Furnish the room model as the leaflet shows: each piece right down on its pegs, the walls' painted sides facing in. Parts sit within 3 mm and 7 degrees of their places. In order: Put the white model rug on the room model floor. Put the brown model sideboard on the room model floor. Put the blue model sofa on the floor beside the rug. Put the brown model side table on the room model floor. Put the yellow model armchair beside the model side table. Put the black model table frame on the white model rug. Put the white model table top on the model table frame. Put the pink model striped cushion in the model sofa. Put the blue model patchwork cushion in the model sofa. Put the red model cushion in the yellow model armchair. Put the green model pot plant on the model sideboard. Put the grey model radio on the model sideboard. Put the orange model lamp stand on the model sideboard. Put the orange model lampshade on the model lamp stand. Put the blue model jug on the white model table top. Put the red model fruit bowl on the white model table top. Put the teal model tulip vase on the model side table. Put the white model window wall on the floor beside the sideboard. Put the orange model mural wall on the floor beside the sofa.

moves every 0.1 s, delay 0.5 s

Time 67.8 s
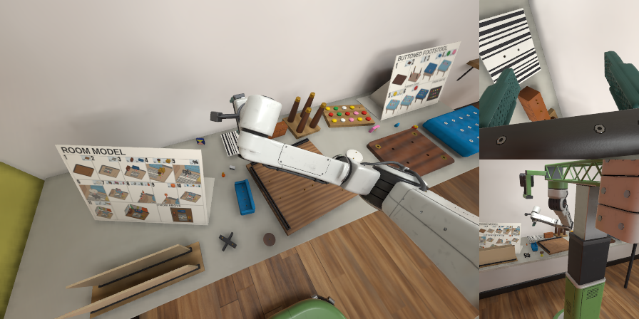C557 R498600360476567571479425563094e586587287 E480557

R495550499e489525476
R495552499e491519480
R495550499500499500500e492514483
R495545498e488516481
R498533499e486517480
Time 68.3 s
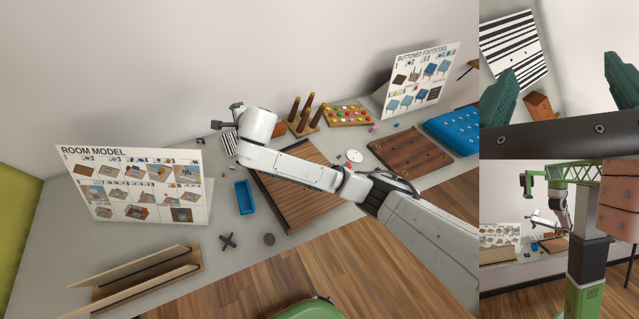C557 R497610360476567571479426563094e584592283 E480557

R499521499e490512486
R501510500e495505494
R500504500
hold
hold
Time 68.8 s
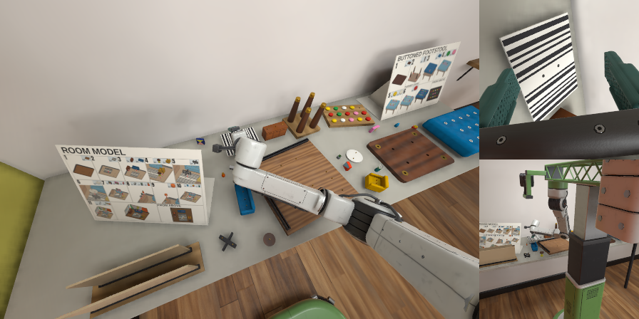C557 R494636359476567570479426563094e578602272 E480557

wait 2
R503500504500501499500
R504501507500502499500
R503507506
R500513503
R500515502
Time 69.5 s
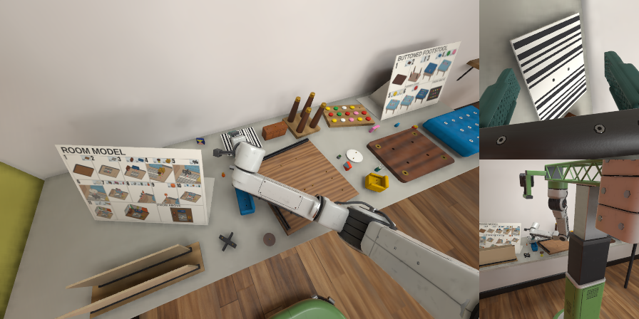C557 R494640359476567570479426563094e575605268 E480557

R500513502e498499501
R499509503e499498504
R499505505e498498504
R498501505
R499500505
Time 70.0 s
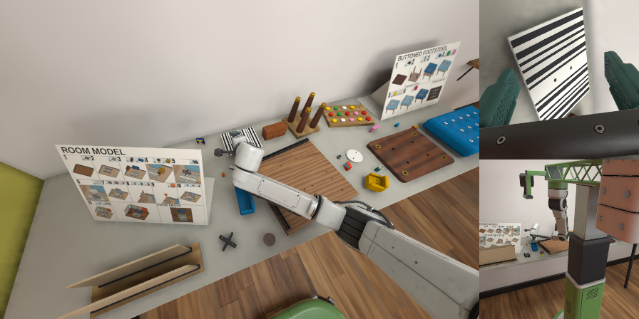C557 R495644362478567571479426564094e574605268 E480557

R498500506
R497498507
R498491506
R499484505
R498480505e503492511
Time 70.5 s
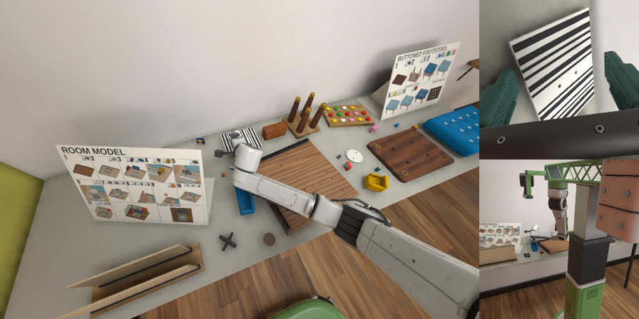C557 R494648364478567571479426564094e573605269 E480557

R497479507
R497479509
R497481509
R498488506
hold
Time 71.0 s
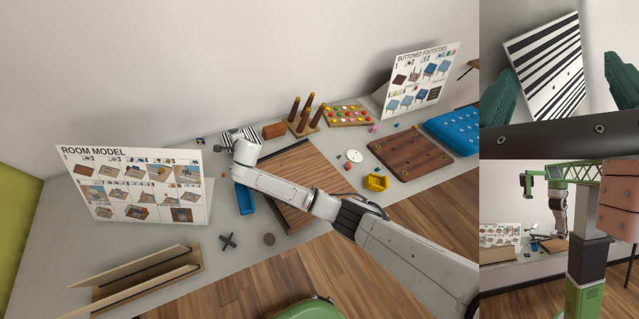C557 R493644367478567571479426564094e572603273 E480557

hold
R500500499500500500460
R500500500500500500460
R500500500500500500460
hold
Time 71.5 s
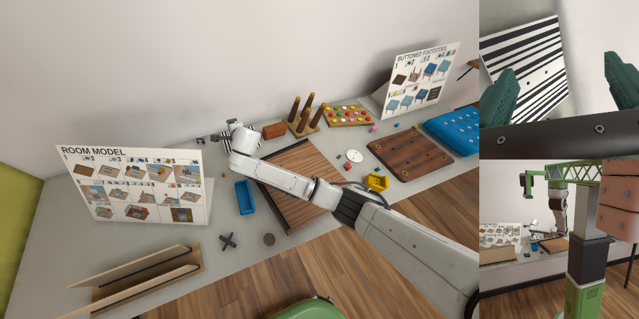C557 R492635371478567571479426564094e572599278 E480557

R500499499500500500460
R500499500500500500460
R500500500500500500460
R500500500500500500460
R500500500500500500460
R501499500500500500460
hold
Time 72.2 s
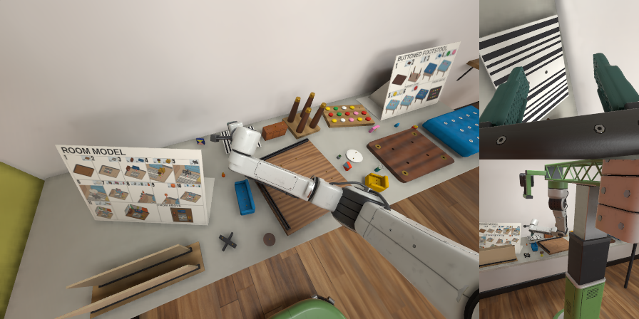C557 R492635371478567571479426564067e572599278 E480557

hold
hold
hold
hold
hold
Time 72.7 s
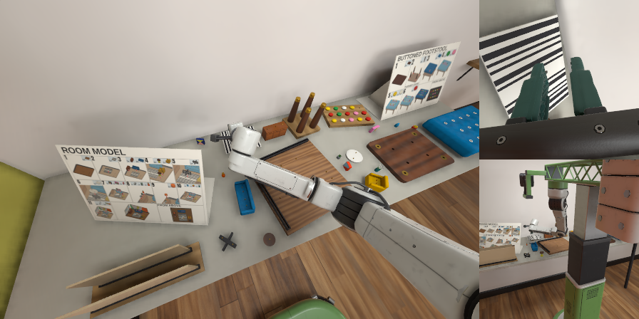C557 R492635371478567571479426564022e572599278 E480557

R500503497500503500524
R500508493500506500500
R502515483e493517478
R506520475e497523466
R506523475
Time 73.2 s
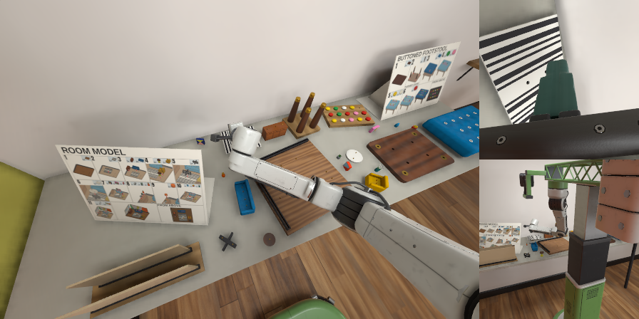C557 R492635371478567571479426564000e572599278 E480557

R504525482
R503524490
R501521497
R500516501e499500500
R500512502
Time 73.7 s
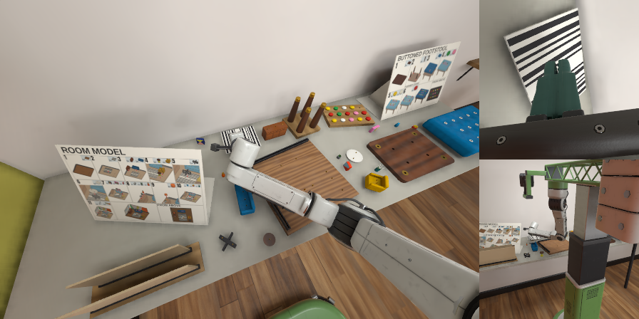C557 R494642363481567572483426565006e570605270 E480557

R500508503
R499504505
R498501506
R498501506
R499501506
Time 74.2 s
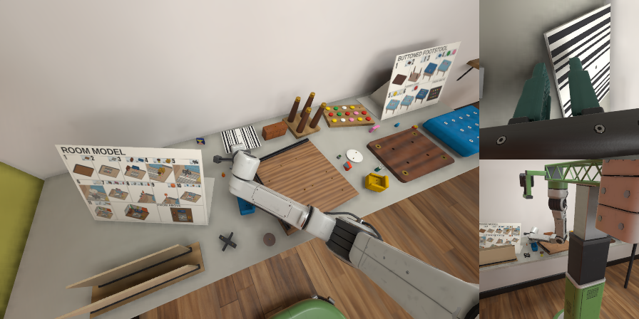C557 R494653360481567572482426565024e568610262 E480557

R499501505
R500501504
R500501502
hold
R500501501500501500476
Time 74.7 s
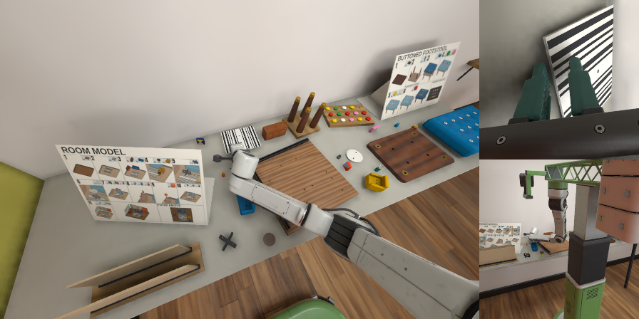C557 R494655362481567572482426565024e567609264 E480557

hold
hold
hold
hold
hold
hold
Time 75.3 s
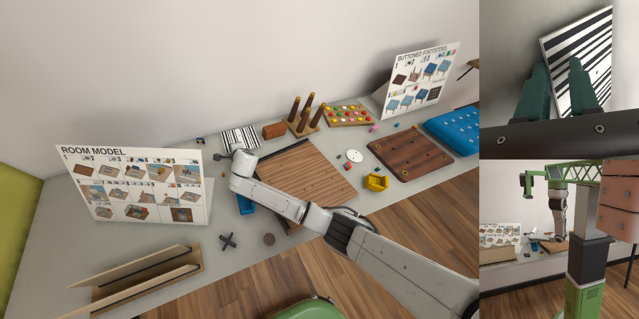C557 R494655363482568571483426565024e567608265 E480557

hold
hold
hold
R504492499
R508485499500499500522e510499498
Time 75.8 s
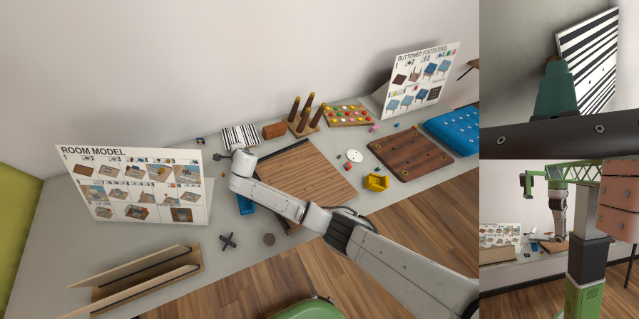C557 R494655363482567572483426565000e567608266 E480557

R514486503500497501500e516497500
R519491509499495500500
R522497512499494500500
R521502511499494500500
R513506506498496500500
R505509501
R500510499
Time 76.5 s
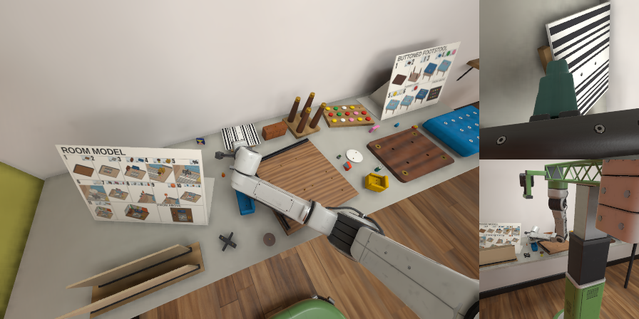C557 R497651364480567571482426565000e570608265 E480557

R500508501e499500501
R499504503501500500500e499499503
R498501505502500500500e498499502
R498500506502500501500e497499503
R497500506
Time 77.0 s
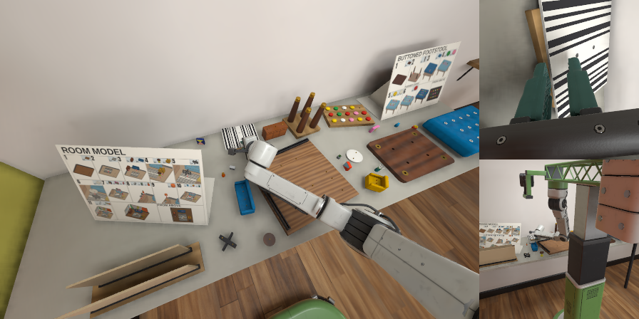C557 R505652368475569568477428565022e577606266 E480557

R498500506501500500500
R498499506
R498499506
R499500504
R499500502
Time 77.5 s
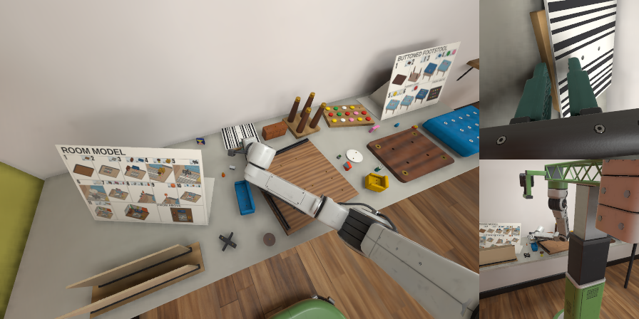C557 R504655369474568569477426564022e576606267 E480557

hold
hold
hold
R500499501
R500498503500501500500
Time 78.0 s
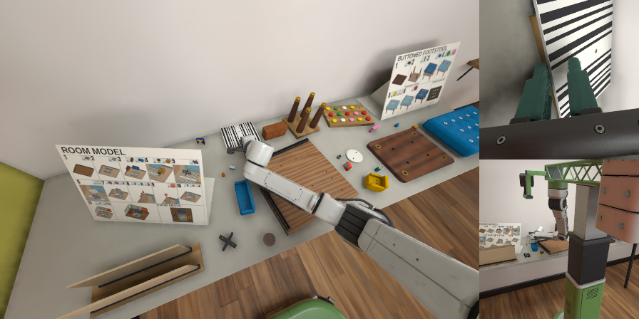C557 R503655372474567570477426563022e574605269 E480557

R500495503502501500500
R499493501503500501500
R500491501504500502500
R500491502504500502500
R499490503505500501500
R498491503505500502500e500502497
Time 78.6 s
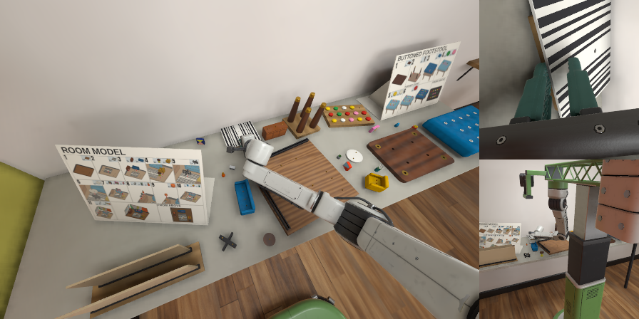C557 R503654373475567570478426563022e574604270 E480557

R498491504505500502500e500501498
R499490505505500502500e499501498
R498490505505500502500e498501498
R499490504504500501500
R499490504503500501500
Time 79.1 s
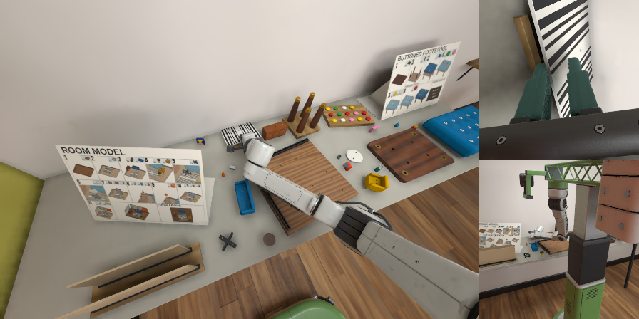C557 R503650374473560575479420557022e573606268 E480557

R499491504503500501500
hold
hold
hold
R500499500500500500478
